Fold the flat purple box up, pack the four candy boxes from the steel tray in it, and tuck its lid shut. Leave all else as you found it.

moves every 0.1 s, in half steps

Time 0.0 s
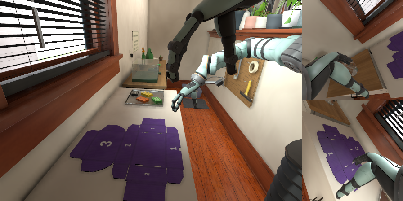C523 R540571405500600500405500468081t513490603i518589604m503590605e622511454 L521508308500600500595500532080t513510603i518411604m503410605e590461255

R502496499 L504496499
B502497496
B506488487
B510476476
B515464464
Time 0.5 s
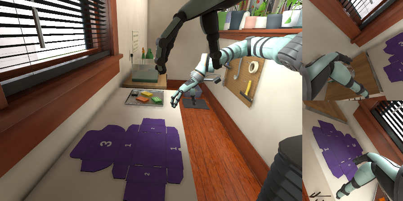C523 R540570412500600501404500472081t513490603i518589604m503590605e622511459 L518508315500600501596500528080t513510603i518411604m503410605e583461262

B519454454
B522447447
L502498506 B523444444
B523443442
B522444443
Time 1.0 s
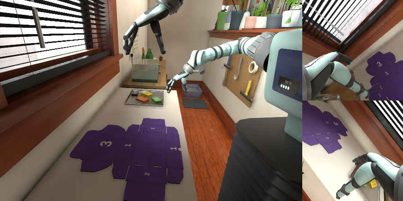C523 R540571464500600500400500493081t513490603i518589604m503590605e631511486 L497509374500600500600500506080t513510603i518411604m503410605e553461302

L506494494 B520448448
B518455455
B515465465
B511477476
B505489488
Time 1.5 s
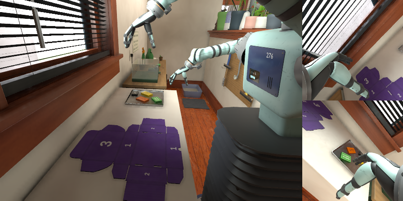C523 R547571494500600499400500506081t513490603i518589604m503590605e641511506 L492509411500600499600500493080t513510603i518411604m503410605e536461334

hold
hold
R503496497
hold
hold
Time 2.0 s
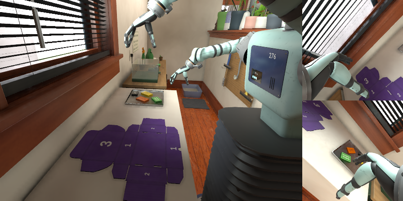C523 R548570494500600500400500507081t513490603i518589604m503590605e642511507 L492508411500600500600500492080t513510603i518411604m503410605e536461336

hold
hold
hold
R503492497 L505492494
R502482499e501492502 L504480499e513478509
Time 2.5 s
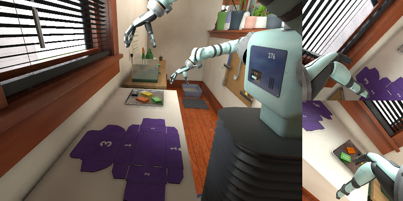C523 R548570493500600500400500507081t513490603i518589604m503590605e642511507 L492508411500600500600500492080t513510603i518411604m503410605e536461336

R502464499501500502500e501478504 L504464501e524454511
R504452499e499462504 L506452498501500502500e526444511
R505454496e495460506 L505454496e522450510
R501462498e494464506 L501464496500500500500e516460512
R499478498499500498500e493476504 L497482497e510476512
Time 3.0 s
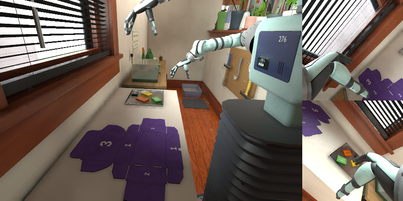C523 R548559494499600500400499507081t513490603i518589604m503590605e642502508 L493497411500600500600500492080t513510603i518411604m503410605e542447338

Le502492508
hold
hold
R503496497 L503496497
L503494497500500500500
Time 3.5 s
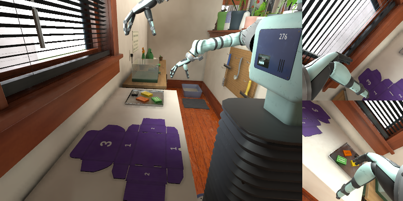C523 R547559494500600500400500507081t513490603i518589604m503590605e642501508 L492497411500600500600500492080t513510603i518411604m503410605e542446339

hold
Ri499500500m500490501
Ri497500500m500463490 L503498497
Ri496500500m501450470
Ri496500500m502461461
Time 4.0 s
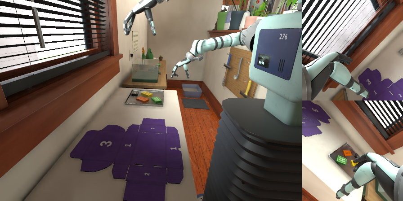C523 R547559494500600500400500507066t513490603i515589604m504546588e642501508 L492497411500600500600500492080t513510603i518411604m503410605e542446339

Rm502481469
Rm501495485
Rm500498494
Rm500500496
L502498499502500499500
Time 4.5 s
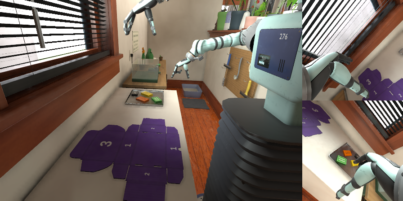C523 R548559494500600500400500507060t513489603i513588604m505536564e642501508 L492497411500600500600500492080t513510603i518411604m503410605e543446339

L507504504505500494500
L517516514513500488500e492512500
L530530529525498478500e487518500
L543540543534496467500e480528498
L557544556543492456500e474538496
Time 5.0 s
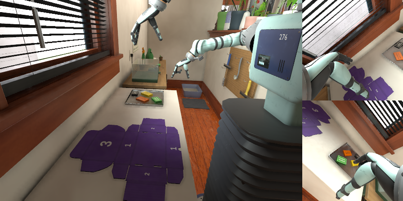C523 R548559494500600500400500507060t513489603i513588604m505537563e642501508 L499504419517597517599484493080t513510603i518411604m503410605e540450338

L570540566551488442500e469548493
L579530574560480429500e464560490
L582510577567472417500e464564486
L575486575569462404500e464574484
L559462570569452389500e463588482
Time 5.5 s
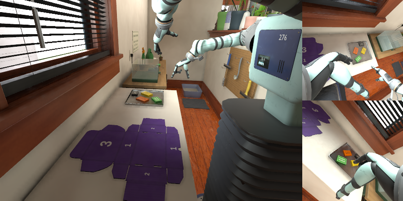C523 R548559494500600500400500507060t513489603i513588604m505537563e642501508 L522507443559533574561422486080t513510603i518411604m503410605e531465335

L530440558568444373500e466596479
L492430536564438361500e472600475
L450438513556432349500e477610473
L410460488551432338500e485614471
L384496462546432329500
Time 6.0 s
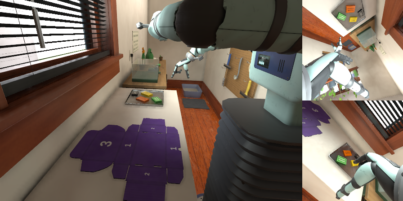C523 R548559494500600500400500507060t513489603i513588604m505537563e642501508 L511491450491450586467420450080t513510603i518411604m503410605e524491329

L376542442541436325500
L385586426536440322500
L410626417530444324500e522612468
L444654413525448327500e530610468
L481664412519452335500e536602468
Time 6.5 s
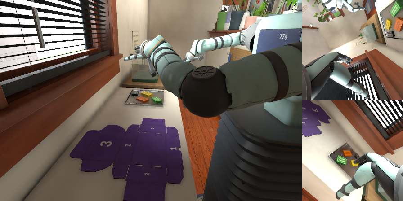C523 R548559494500600500400500507060t513489603i513588604m505537563e642501508 L481525427420541543470534411080t513510603i518411604m503410605e528521319

L508660410510456355500e539586469
L519648404493464381500e537568470
L520634400476478409500e530550470
L520618395467492433500e525534472
L520596395465504448500e518524471
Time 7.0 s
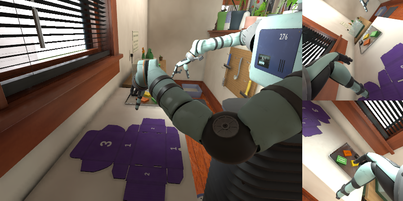C523 R548559494500600500400500507060t513489603i513588604m505537563e642501508 L488564400479596516523521405080t513510603i518411604m503410605e537538310

L525576403471512459500e515516474
L527558417477516467500e512512478
L525540432484518474500e509508483
L523528447490516480500e507506488
L516516462493510485500e506504492
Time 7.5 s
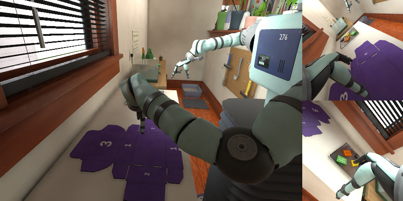C523 R548559494500600500400500507060t513489603i513588604m505537563e642501508 L495577382505600503513502401080t513510603i518411604m503410605e541542304

L509506476497506490500
L505502490
hold
hold
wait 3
L503494497
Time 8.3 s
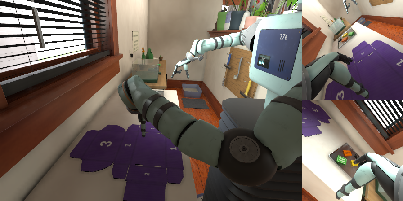C523 R548559494500600500400500507060t513489603i513588604m505537563e642501508 L496578379509600501510500401080t513510603i518411604m503410605e541542303

hold
hold
hold
R502498499
R504506501504500499500e498508501
R508520506508500498500e500524500
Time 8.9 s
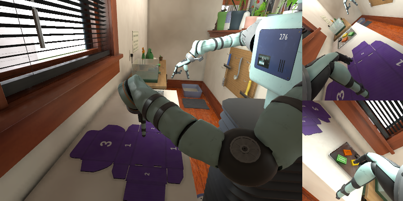C523 R548561494501600502400501507060t513489603i513588604m505537563e642502508 L496578379509600501510500401080t513510603i518411604m503410605e541542303

R512536511513500496500e503538495
R514554510520500496500e504554493
R512568505525496494500e495568489
R506578492530494495500e487580485 L501496498
R496582474532490496500e479594479
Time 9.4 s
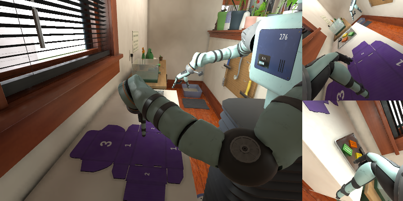C523 R550579496505597524400504504060t513489603i513588604m505537563e642518505 L496578379509600501510500400080t513510603i518411604m503410605e541542303

R481578451535486500500e468604472
R463566426539480505500e453608464
R446546397540476513500e438606456
R434524365536474521500e425604446
R428504319523474527500e410606425
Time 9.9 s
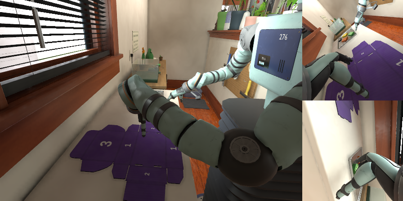C523 R535593469487583555401494485060t513489603i513588604m505537563e627547494 L496578379509600501510500401080t513510603i518411604m503410605e541542303

R434488278499480530500e404606400
R450472262477484526500e409590386
R469458269463484517500e418570381
R491456292456486507500e436548386
R507466324448492495500e458532398
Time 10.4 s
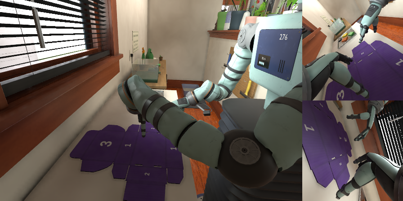C523 R525584409467590529406473477060t513489603i513588604m505537563e604570463 L496578379509600501510500401080t513510603i518411604m503410605e541542303

R516476359447494483500e476520413
R519482390452494479500e487512431
R518484421461496483500e494508452
R511490455476498489500
R505494482490498495500
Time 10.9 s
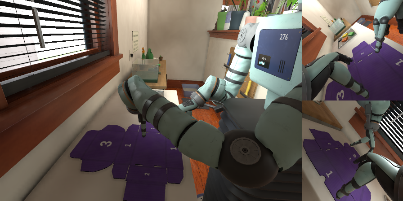C523 R529581385479598498404479482060t513489603i513588604m505537563e601573445 L496578379509600501510500401080t513510603i518411604m503410605e542542303

R503498497
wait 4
R502496501
hold
R502496501
hold
hold
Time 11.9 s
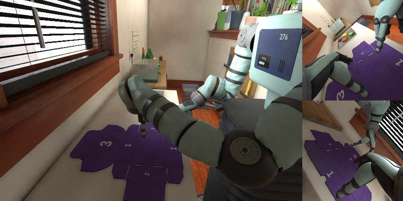C523 R529580385480598497404479482060t513489603i513588604m505537563e601573445 L496578379509600501510500401080t513510603i518411604m503410605e542542303

R505504496t500501501i500498501 L502506506t500499500i500501500m500502500
R506512492t500507501i500493500 L501514510t500493501i500507501m500507500
R506514492t500510499i500488494 L503518510t500489501i500512501m500512500
R506514492t500512494i500487489 L504520505t500486501i500514501m500512500
R506514492i500489487 L503520503t500491500i500508500m500507500
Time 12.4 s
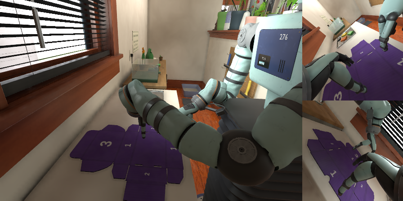C523 R530584383480598497404479482046t512497602i513574600m505537563e602573445 L496582381509600501510500400066t513500605i518422606m503421605e542544305

R505516494i500491491 L502520501t500490500i500505500
R503518497498500501500t497499492i500497496 L502522499t500499500i500500499m500502500
R503518497t499497490i500497499 L502522499t500493500i500503500m500502500
R503516497t499500488 L502520501499502502500t501482498i500511499m500507499
R502516499t499504492 L502520501t500499500i500502500m500501500
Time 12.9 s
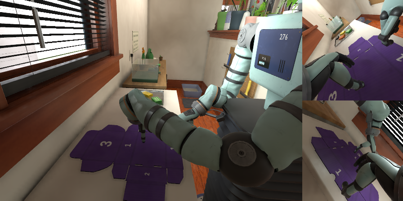C523 R530589382479598496404479482033t513506597i513566591m505537563e603573446 L496588381509600501510500400053t513492605i518428605m504425605e544546306

R502518499t500504495e493498512 L502520499500500500500t500505500i500498500m500502500
R502518499t500503497 L502520499
R502516499t500501500i500498500 L500522500
R502516501t500506499i501493498m500500498 L501520502
R502516501t500503500i500501500m500499500 L502520501
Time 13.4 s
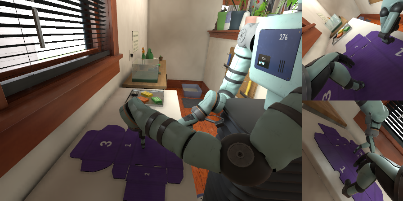C523 R531595382479598496404479482026t513512591i513563591m505537562e602573448 L496595381509600501509500400052t513493605i518428605m504428605e545548308

R502516499t500502499i500502500 L502522499
R502518499m500500501 L502522499
R502516501 L502520499
R501510502 L503520497
Lt500499500m500498502
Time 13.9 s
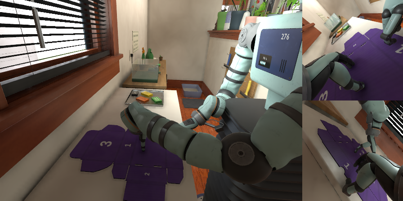C523 R531599382479598496404479482025t513514590i513565591m505537563e602573450 L496598381508600501509500400053t513494604i518428605m504429604e546549310

Lm500498502
Lm500497502
L503520495
Lm499496503
R498496499 Lt500498501
R495496497 Lm499496503
